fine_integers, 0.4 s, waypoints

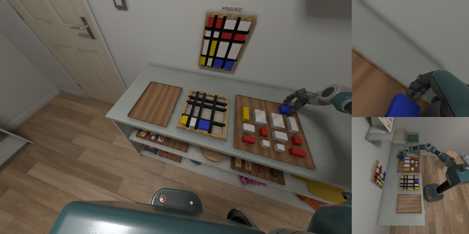R 630 -575 39, 0 0 -100, 98 -19 0, 58, tips 14 10 124, 24 83 126, 6 83 125, -10 40 66, -22 39 59. Base. Camera 126 3 554, 58 7 -81, 12 -99 0
62971,-57451,3945,-24189,-20027,-44,5772,1434,1019,12418,2365,8278,12557,592,8305,12538,-983,4042,6602,-2153,3890,5945,0,0,0

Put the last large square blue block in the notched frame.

62989,-57520,3215,-24288,-19998,22,5812,1450,1022,12420,2372,8342,12509,591,8315,12584,-986,4049,6559,-2133,3890,5946,2,4,0
